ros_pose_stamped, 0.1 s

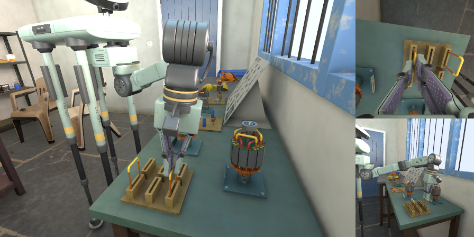R 670 -427 104, -14 -4 -99, -96 -24 14, 7. Base. Camera 822 -716 341, -40 84 -37, 91 41 -5
pose: {position: {x: 0.6702, y: -0.4266, z: 0.1039}, orientation: {x: 0.786, y: -0.614, z: -0.044, w: 0.057}}
gripper: {position: 0.0068}
base: {forward: 0.0000, left: 0.0000, turn_left: 0.000}

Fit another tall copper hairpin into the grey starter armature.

pose: {position: {x: 0.6711, y: -0.4263, z: 0.1042}, orientation: {x: 0.788, y: -0.611, z: -0.043, w: 0.057}}
gripper: {position: 0.0000}
base: {forward: -0.0001, left: 0.0000, turn_left: 0.000}
